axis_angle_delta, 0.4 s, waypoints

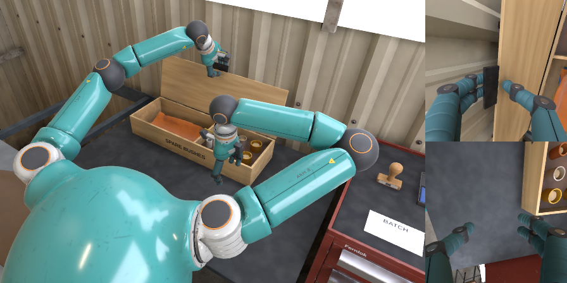R 348 -164 167, 17 -3 -99, 96 -20 17, 69, tips 0 -44 145, 12 42 147, -12 43 147. L 750 6 283, 63 -13 -77, -75 16 -64, 20, tips 0 18 145, 12 -18 146, -12 -19 146. Base. Camera -282 -340 789, 74 26 -62, 35 -94 2

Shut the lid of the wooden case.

right position: 0.0 0.0 0.0; gripper: 6.9; thumb: 0.0 0.0 0.0; index: 0.0 0.1 0.0; middle: 0.0 0.0 0.0
left position: -0.9 0.3 0.2; rotation: -0.67 -0.74 0.07 0.5; gripper: 2.2; thumb: 0.0 0.2 0.1; index: 0.0 0.0 0.1; middle: 0.0 0.0 0.1
base: 0.0 0.0 0.0
